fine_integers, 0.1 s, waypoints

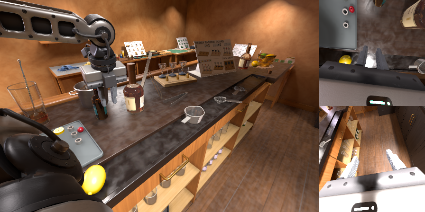R 529 -232 247, 84 12 -53, 14 -99 0, 76. L 252 483 166, 3 20 -98, 99 -11 1, 23. Base. Head 48 30. Camera 100 67 383, 58 64 -50, 74 -67 0
52930,-23228,24704,-26843,-1832,-14897,7642,25241,48329,16600,-22366,-19992,-2380,2345,0,0,0,8366,5227

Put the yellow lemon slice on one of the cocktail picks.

53026,-23299,24712,-26890,-1775,-14918,7642,25279,48388,16589,-22363,-19988,-2369,2345,-9357,-7,35,8335,5231
